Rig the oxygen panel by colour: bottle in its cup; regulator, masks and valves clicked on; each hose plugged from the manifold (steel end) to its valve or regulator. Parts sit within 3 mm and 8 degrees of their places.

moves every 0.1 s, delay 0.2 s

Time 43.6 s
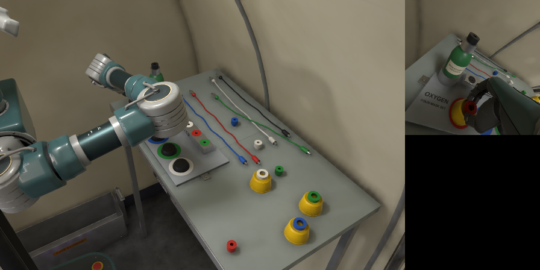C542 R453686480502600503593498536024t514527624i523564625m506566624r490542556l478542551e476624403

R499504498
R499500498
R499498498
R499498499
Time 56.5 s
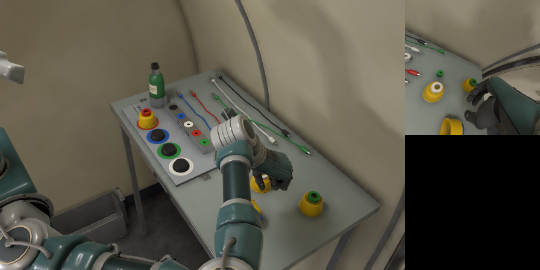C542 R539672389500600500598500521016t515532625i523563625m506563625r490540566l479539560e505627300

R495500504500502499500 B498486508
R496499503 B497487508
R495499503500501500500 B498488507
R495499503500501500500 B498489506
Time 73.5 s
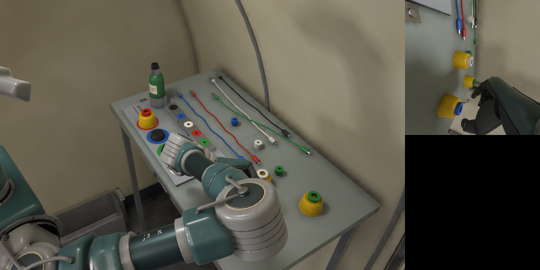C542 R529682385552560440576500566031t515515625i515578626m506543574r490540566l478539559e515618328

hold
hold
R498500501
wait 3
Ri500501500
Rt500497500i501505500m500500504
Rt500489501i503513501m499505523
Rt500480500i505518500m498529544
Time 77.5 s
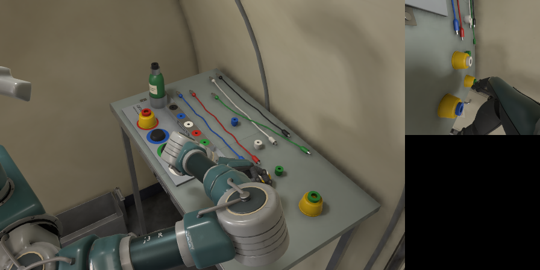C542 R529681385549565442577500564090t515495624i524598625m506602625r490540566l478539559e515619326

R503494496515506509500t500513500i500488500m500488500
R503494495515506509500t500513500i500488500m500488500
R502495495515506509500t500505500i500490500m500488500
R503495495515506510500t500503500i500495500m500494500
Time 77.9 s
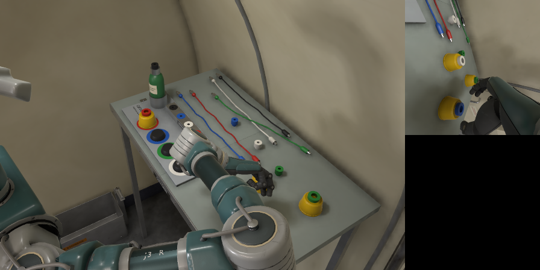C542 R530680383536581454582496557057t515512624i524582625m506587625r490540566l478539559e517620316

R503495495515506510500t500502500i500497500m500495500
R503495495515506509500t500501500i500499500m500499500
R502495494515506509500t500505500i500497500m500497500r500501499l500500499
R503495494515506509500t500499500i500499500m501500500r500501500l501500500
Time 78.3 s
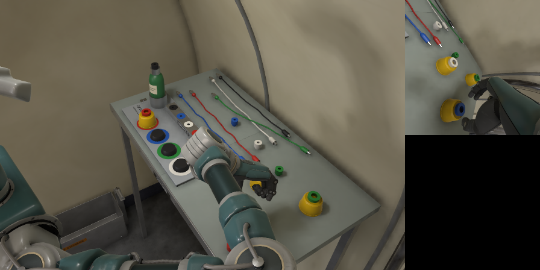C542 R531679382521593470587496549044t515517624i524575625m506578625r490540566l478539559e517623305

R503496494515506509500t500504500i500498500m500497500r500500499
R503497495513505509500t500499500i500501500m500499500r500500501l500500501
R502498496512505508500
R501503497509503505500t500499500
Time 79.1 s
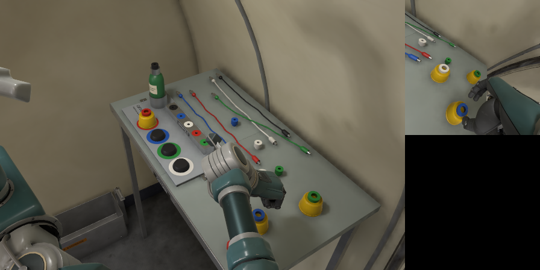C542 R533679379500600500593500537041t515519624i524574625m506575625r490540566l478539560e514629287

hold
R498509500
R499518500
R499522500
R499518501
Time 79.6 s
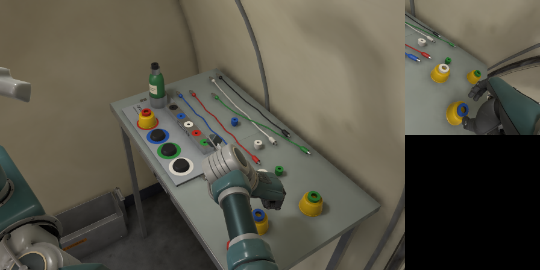C542 R533680379500600500593500536041t515519624i524575625m506575625r490540566l478539560e514630287

R498511501
hold
hold
hold
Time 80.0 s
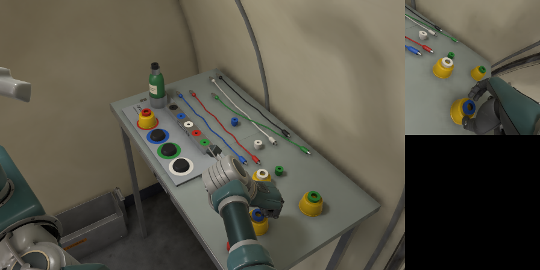C542 R533688379500600500593500536041t515519624i524575625m506575625r490540566l478539560e514633287

Rt500505500i500495500m500495500
Rt500511500i500489500m500489500
Rt500512500i500488500m500488500
Rt500503500i500499500m500499500
Rt501507498i500499499m500498498r500500498l501500498
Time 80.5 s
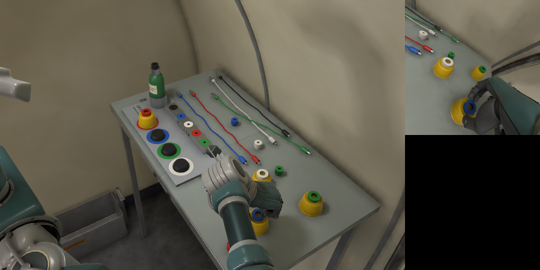C542 R533688379500600500593500536033t515523624i524570625m506571625r490540566l478539560e514633287

Rt501513496i499497498m500496497r500500497
Ri499494498m500493497l501500497
Rt500512497i499493498m500492498r500500497
Rt500511497r500500497l500500498
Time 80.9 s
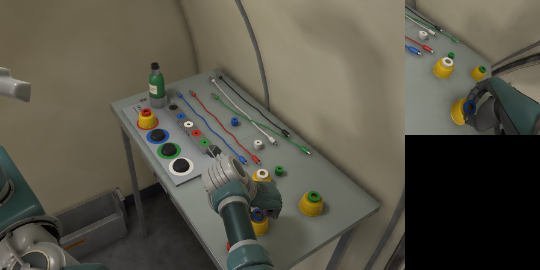C542 R533688379500600500593500536024t516528624i524567625m506568625r490540565l479539558e514633287

Rl500500498
Ri499494499r500500497l500500498
R499497500
R498488500r499500497l500501498e499494498
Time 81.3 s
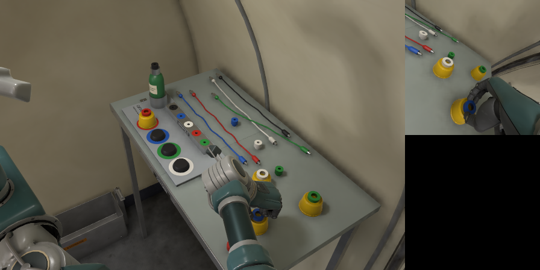C542 R533688379500600500593500536023t515528624i524566625m506567625r491540561l479540556e514633287

R498476501e498488498
R492464506500499500500
R486460514500498500500t500512497r500501498l500501498
R475470527500496500500
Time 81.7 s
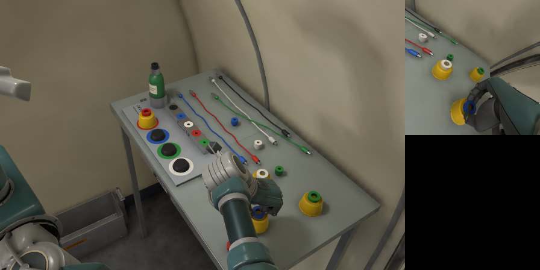C542 R533684379500600500593500536023t515528624i523566625m506567625r490540558l479540553e514630287

R466486537500495500500
R461497542499494500500
R460499543500493500500r500502499
R460500542500493500500
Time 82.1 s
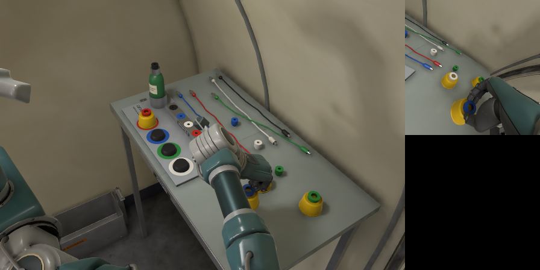C542 R524672389500600500591500541024t515528624i523565625m506567625r490541557l478541552e515624297

R460500542501493500500e499490547
R460499542500493500500
R460499542500493500500
R460500542500493500500
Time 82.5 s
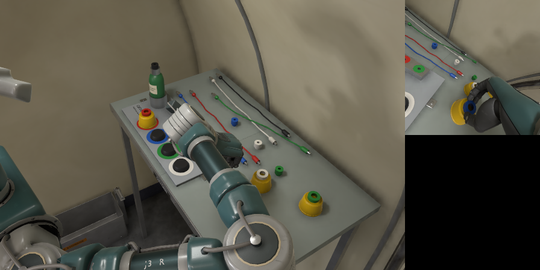C542 R509672407500600500587500549023t515528624i523565625m506567625r490543556l478541551e517621316

R461500542501493500500
R461500542501493500500
R461500542500493500500
R460501543500493500500
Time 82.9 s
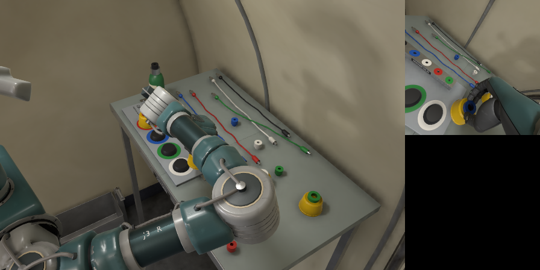C542 R494672424500600500582500557023t515528624i523565625m506567625r490543556l478541551e513618337

R460503543500494500500
R460504542501494500500
R461504541501493500500
R464505538501493500500
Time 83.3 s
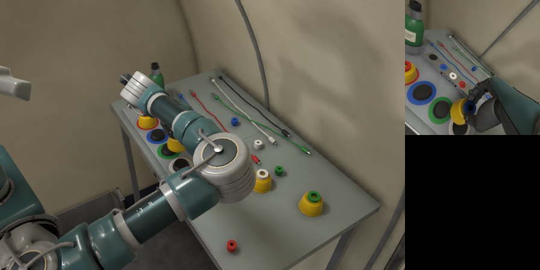C542 R479673442500600499576500565023t515528624i523565625m506567625r490543556l478541551e505618356

R468506534500494500500
R476509526
R484511517e487513517
R492509508e495514509
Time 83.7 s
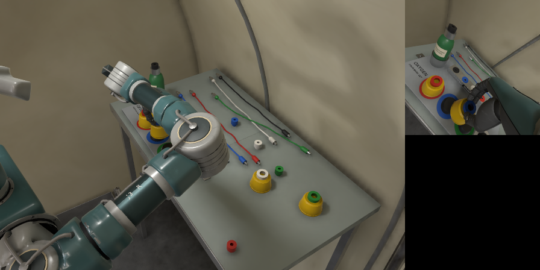C542 R465675458500600500570500571023t515528624i523565625m506567625r490543556l478541551e495620371

Re499507503
R499499499501500500500
hold
hold
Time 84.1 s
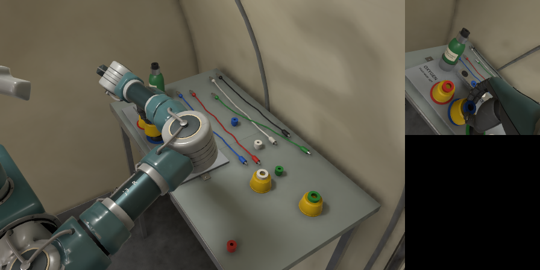C542 R461679463500600500569500572023t515528624i523565625m506567625r490543556l478541551e491624376

hold
R500500499
hold
R500500499
hold
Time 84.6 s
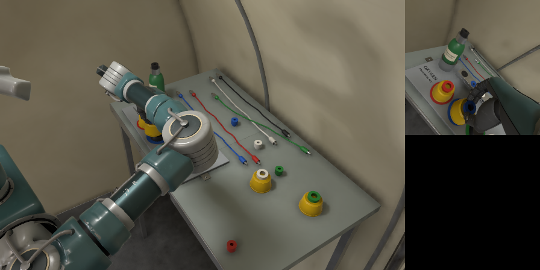C542 R461678462500600500569500572023t515528624i523565625m506567625r490543556l478541551e491623376

hold
R502504501e502507500
R504508502e503514501
R505509502501500499500e504516500
R504506501e503513500
R502505499
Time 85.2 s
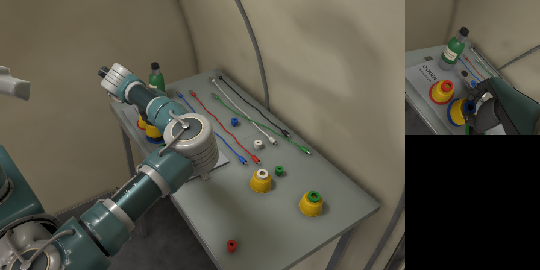C542 R462680463500600500569500572023t515528624i523565625m506567625r490543556l478541551e492626376

R500505499
R499508499
R499511500
R499514500e501512501
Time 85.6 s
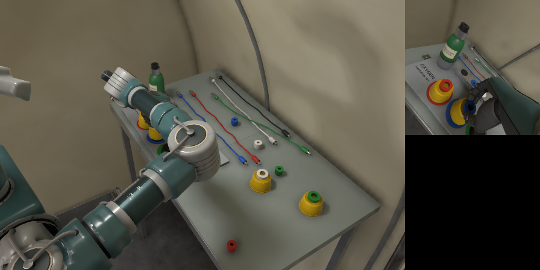C542 R464683463501600501569499572023t515528624i523565625m506567625r490543556l478541551e493629375

R499514500e501518502
R500516499t499512497i500496499e502518500
R500519499e501520501
R500519499t501514497i499495499m500495499
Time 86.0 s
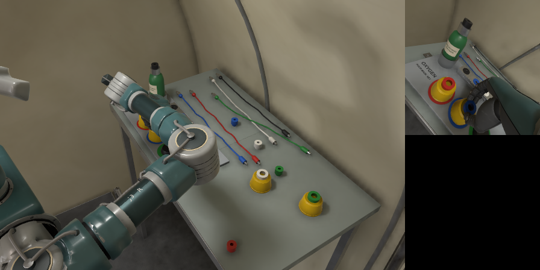C542 R463686463501600502569498572024t515527624i523565625m506567625r490543556l478541551e493633376

R500518499
R500513499498500500500
R500507500
R500502499
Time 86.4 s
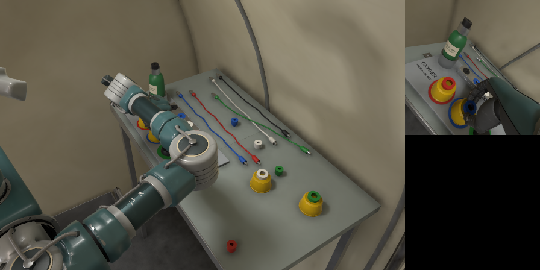C542 R463686463501600502569498572024t515527624i523565625m506567624r490543556l478541551e494636376

R500498499
hold
R500498499
hold
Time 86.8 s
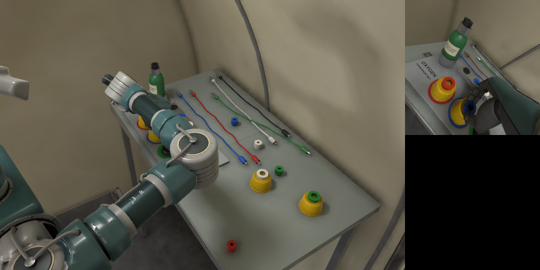C542 R463686463501600500569499572024t515527624i523565625m506566625r490543556l478541551e493635376

hold
R500499499t500510497i500496499m500496498
R500500499t500503499i500499499m500498499
R500499499t500499500i500501500m500501500
R500497499t500499500i500502500
R503489496t500499500i500502500m500502500
R509482493500501500500t500498500i500503500m500503500
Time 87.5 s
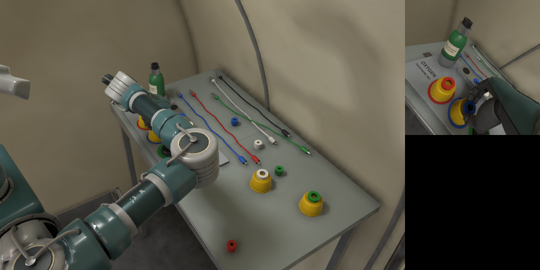C542 R463686463501600500569499572026t516526624i524566625m506567625r490543556l478541551e493635376

R523483485500502500500t500495500i500506500m500506500r500499501l500499501
R536491476500504500500t500494500i500507500m500506500r500497503l500499504
R545496470500505500500r500498506l500499503
R547497469500506500500r500499504l501499506
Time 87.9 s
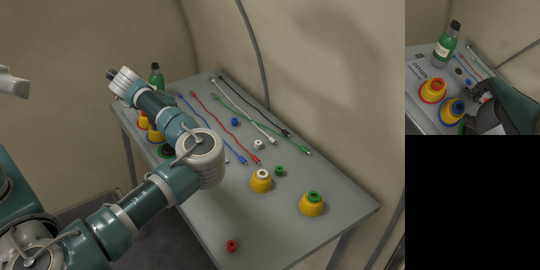C542 R470680459501600500571499571034t515522624i524571625m506572625r490542556l478541552e496632373

R547498470500506500500r500500503
R547499471500506500500r500500502l501499504
R546499471499506500500r500500502l500500502
R546498470499506500500r500500502
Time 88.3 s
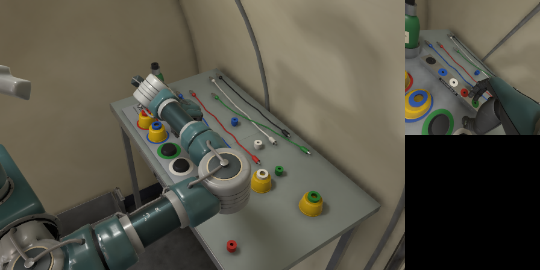C542 R489679446501600501576499565041t515519624i524575625m507575625r490540562l479539558e507631358

R546498470500505500500r500500502l500500501
R546498470500505500500r500500502
R546498471499506500500r500500502
R546498471499506500500
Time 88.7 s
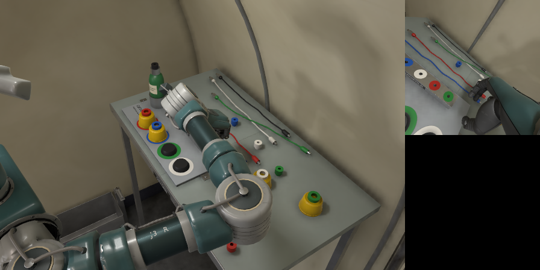C542 R508679434500600501581499559041t515519624i524575625m507575625r490540564l478539559e514632342

R546498471500506499500
R547498470500506499500
R547498470500506500500
R546498471500505500500
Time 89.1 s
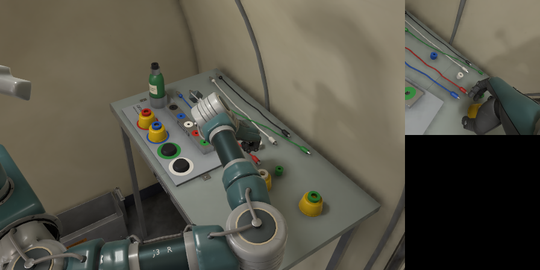C542 R527678422500600500585500552041t515519624i524575625m507575625r490540566l479539560e518632327

R546498471500505500500
R546498471499506500500
R546498471500506500500
R545498471500506500500
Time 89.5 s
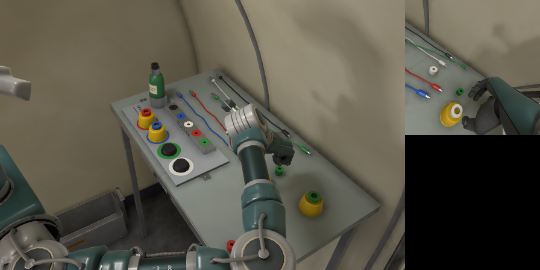C542 R546678409500600500589500545041t515519624i524575625m507575625r490540566l479539560e519634315

R543499472500505499500
R538500476500505499500
R528505482
R518508488
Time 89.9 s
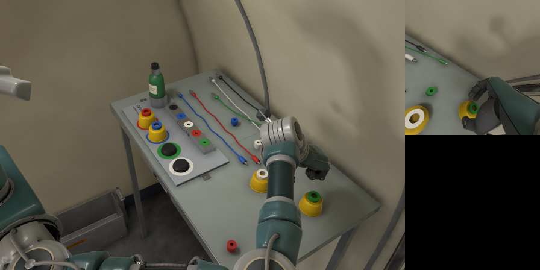C542 R564677397500600500592500538041t515519624i524575625m507575625r490540566l479539560e519635308

R508507494
hold
hold
hold
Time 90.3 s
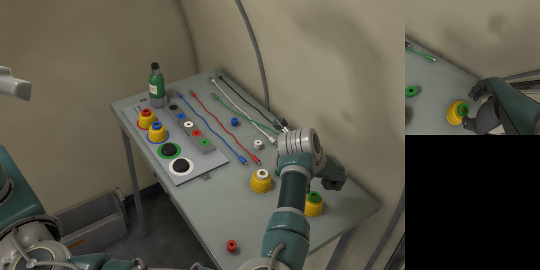C542 R571680393500600500593500537041t515519624i524575625m507575625r490540566l479539560e519636305

hold
hold
R497498501
hold
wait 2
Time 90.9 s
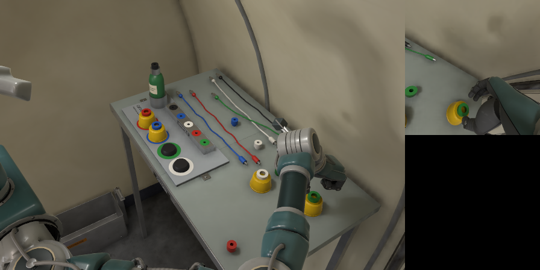C542 R571680393500600500593500537041t515519624i524575625m507575625r490540566l479539560e519636305

R499509500
R500518500
R500522499
R499518499
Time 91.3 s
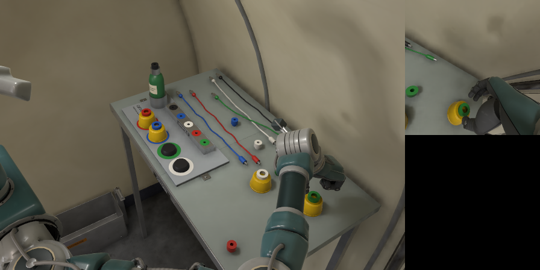C542 R571682393500600500593500537041t515519624i524575625m507575625r490540566l479539560e519636305

R498510500
hold
hold
hold
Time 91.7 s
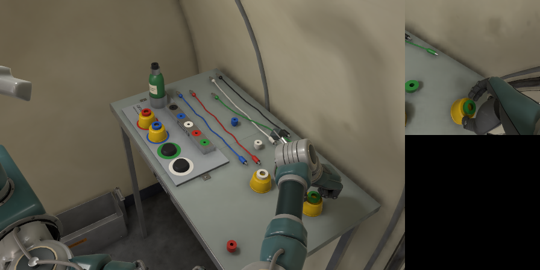C542 R571688393500600500593500537041t515519624i524575625m507575625r490540566l479539560e519639305

Rt500506500i500496500m500495500
Rt500511500i500490500m500489500
Rt500511500i500489500m500488500
Rt500502500i499500500m500499500
Rt500506498i499501500m500499499r500500499l500500499
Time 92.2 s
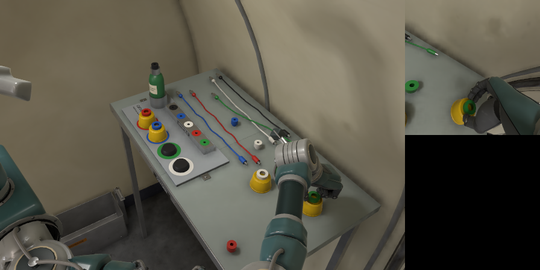C542 R571688393500600500593500537028t515525625i524569625m507568625r490540566l479539560e519639305

Rt501512496i499499499m499497497r500500497l501500497
Rt501513496i500495498m499494497
Rt500512497i500493498m500492497r500500497
Rm500492498r500500497l501500497
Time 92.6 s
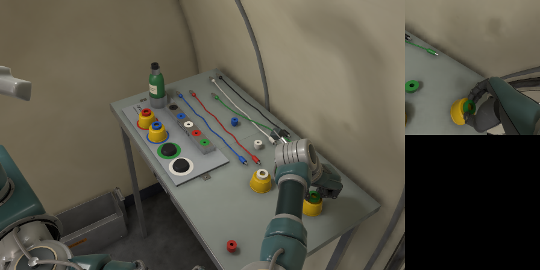C542 R571688393500600500593500537025t516528624i523569625m506569625r490540564l479539558e519639305

Rt500509498i499495499m500493498
Rt500507499i499497500m500495499r500500497
Rr500500497l500500498
Rt500508498l500500498
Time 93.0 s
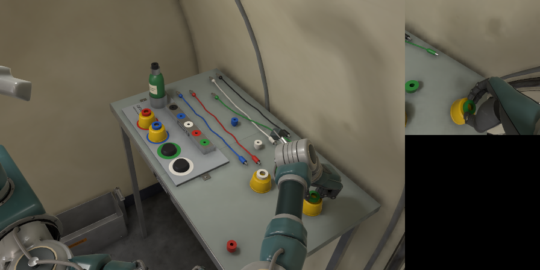C542 R571688393500600500593500537025t515528624i524567624m506567625r491540561l480539555e519639305

R499497500t500510497i500496499m500494498r500501498
R499487500i500495499l500501498
R497475501r499501499
R489463505t501510498r499501499
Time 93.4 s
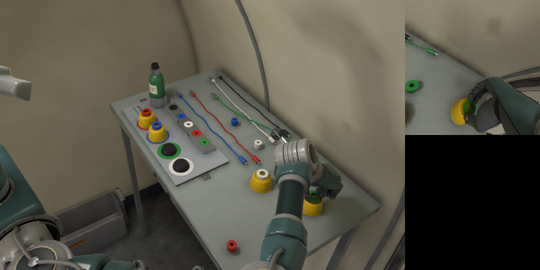C542 R571688393500600500593500537025t515528624i524567625m506568625r491540558l479539553e519639305

R479459510l500501499
R465469518r500501499
R453483523
R447494527t501511497i499495499m500493498r500501499l500501500
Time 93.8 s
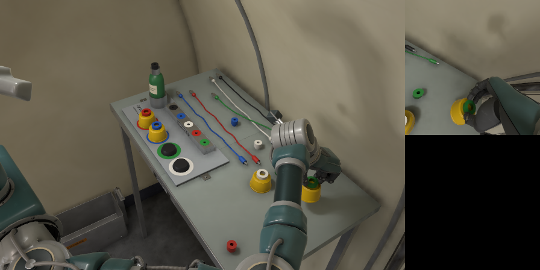C542 R566674396500600501593500537025t515528624i524567625m506568625r490541557l479541551e519635306

R446496527t501513497i499494499r500502499
R447498527
R447498527m500493498
R447499527
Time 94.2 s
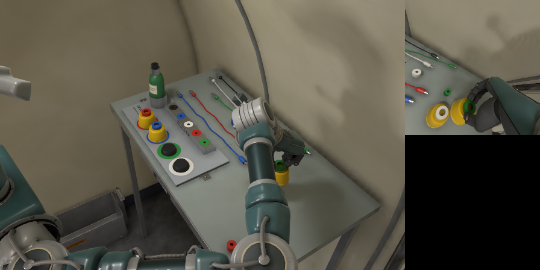C542 R546671407500600500593500537025t515528624i524567625m506567625r490543556l478542551e519632313

R446499527500501500500
R446499527e493491537
R446499527e491492539
R447500527
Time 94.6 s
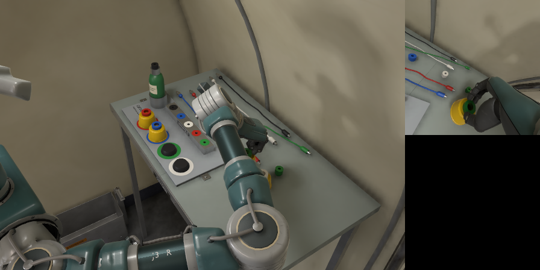C542 R525671418500600500593500536025t515528624i524567625m507567625r490543556l478542551e518630325

R447501527500500501500
R447502527
R447503527
R447505527
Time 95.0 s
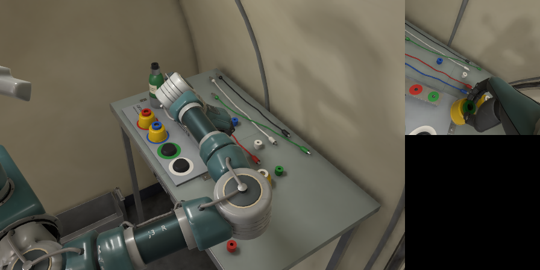C542 R504671429500600500593500536025t515528624i524567625m507567625r490543556l478542551e514627342

R448507526
R450509524e474496539
R456510522e474491533
R467512517
